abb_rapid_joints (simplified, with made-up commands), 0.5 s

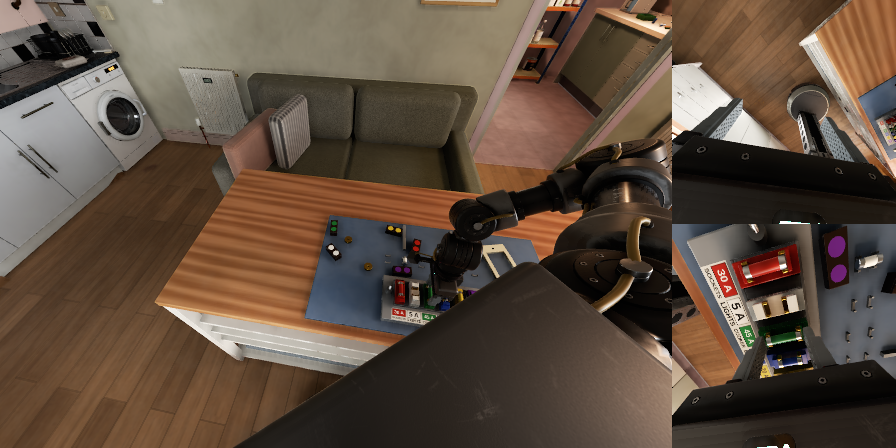R joints 66 76 -111 129 -56 -31 -97, 257 -427 71, 0 0 -100, 79 -62 0, 53. L joints -20 147 26 92 -79 51 122, 463 431 568, 0 0 -100, 0 -100 0, 110. Torso joints 867. Base. Head -29 50. Camera 118 -37 739, 57 -31 -76, -48 -88 0
T_ROB_R: MoveAbsJ [66.0,75.5,-111.2,129.2,-56.1,-31.5,-96.7], v10, fine, tool0;
T_ROB_R: g_MoveTo 52.8;
T_ROB_L: MoveAbsJ [-20.4,147.0,26.2,92.2,-79.2,51.5,121.7], v10, fine, tool0;
T_ROB_L: g_MoveTo 110.0;
Set_torso [867.4];
Set_base [0.0,0.0,0.0];
Set_head [-28.6,49.8];

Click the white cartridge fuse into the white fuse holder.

T_ROB_R: MoveAbsJ [70.1,74.8,-108.3,127.6,-61.6,-26.4,-94.9], v80, fine, tool0;
T_ROB_R: g_MoveTo 52.7;
T_ROB_L: MoveAbsJ [-20.6,147.1,26.2,92.0,-79.1,51.5,121.7], v10, fine, tool0;
